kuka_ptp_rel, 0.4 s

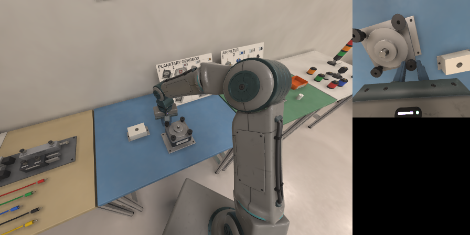R joints -30 34 34 100 -24 53 34, 362 421 122, 1 0 -100, -64 77 0, 25. Torso joints 483. Base. Head 26 50. Camera -7 184 690, 58 28 -77, 44 -90 0

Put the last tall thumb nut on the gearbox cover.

PTP_REL {A1 -9.16, A2 -2.39, A3 -12.73, A4 0.03, A5 8.90, A6 -1.83, A7 44.18}
GRIP(0.2)
